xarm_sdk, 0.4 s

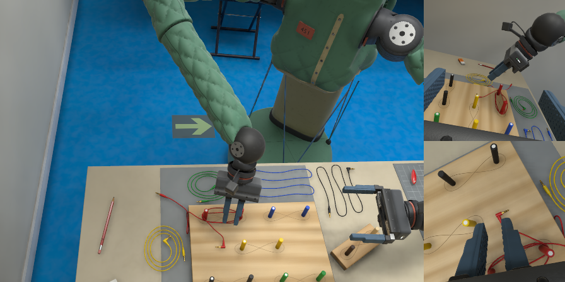R 886 97 133, 46 19 -87, 38 -92 1, 18. L 770 344 252, 50 -86 -7, -86 -51 6, 110. Camera 1390 244 1122, -55 -26 -79, -53 85 9
right.set_servo_cartesian([886.1, 97.1, 133.2, 179.6, -29.9, 22.6])
right.set_gripper_position(139)
left.set_servo_cartesian([770.1, 343.8, 252.0, 140.4, -84.9, -20.1])
left.set_gripper_position(850)

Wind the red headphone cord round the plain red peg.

right.set_servo_cartesian([820.4, 69.9, 177.2, 179.9, -33.8, 22.4])
left.set_servo_cartesian([770.0, 343.5, 252.1, 141.4, -84.9, -21.0])
